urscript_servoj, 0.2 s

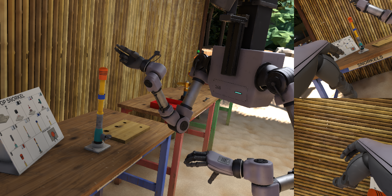R joints 18 -1 127 -69 -52 148, 474 -380 516, 86 -19 48, -16 -98 -10, 56, tips 15 11 125, 24 82 125, 5 82 125, -11 40 66, -27 37 59. L joints -13 32 101 -72 57 108, 390 182 121, 17 -64 -75, -52 59 -62, 96, tips 15 12 123, 26 -105 124, 5 -106 125, -16 -106 122, -40 -102 103. Torso joints 409. Base. Camera 1113 832 587, -55 -80 -22, -83 54 11
servoj([0.3113, -0.0253, 2.2104, -1.2097, -0.9062, 2.5744]) # right
rq_move(105) # right
set_thumb([0.015, 0.011, 0.125]) # right
set_index([0.024, 0.082, 0.125]) # right
set_middle([0.005, 0.082, 0.125]) # right
set_ring([-0.011, 0.040, 0.066]) # right
set_little([-0.027, 0.037, 0.059]) # right
servoj([-0.2206, 0.5610, 1.7664, -1.2552, 0.9911, 1.8904]) # left
rq_move(0) # left
set_thumb([0.015, 0.012, 0.123]) # left
set_index([0.026, -0.105, 0.124]) # left
set_middle([0.005, -0.106, 0.125]) # left
set_ring([-0.016, -0.106, 0.122]) # left
set_little([-0.040, -0.102, 0.103]) # left
set_torso([0.409])
set_base([0.000, 0.000, 0.0000])

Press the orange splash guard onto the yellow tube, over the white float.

servoj([0.3467, -0.0291, 2.2186, -1.2342, -0.9257, 2.5972]) # right
rq_move(107) # right
set_thumb([0.016, 0.011, 0.125]) # right
set_ring([-0.011, 0.040, 0.065]) # right
